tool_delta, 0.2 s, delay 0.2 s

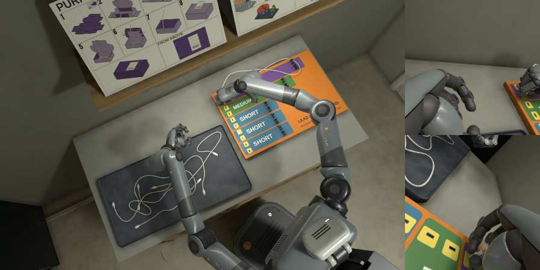R 23 1480 612, -17 98 6, -95 -15 -28, 0, tips 15 38 106, 24 53 110, 6 45 63, -13 42 57. L -136 1391 417, 72 64 25, 46 -17 -87, 9, tips 17 -29 108, 26 -65 109, 6 -44 75, -13 -40 67. Base. Camera 1508, -5 96 29, 100 5 0

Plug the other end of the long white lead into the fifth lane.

R500496509500500500500t507524486i498478481m500500501r500501500 L500498501500500500501t500500500i500499500m500500500r500500500 B500500500
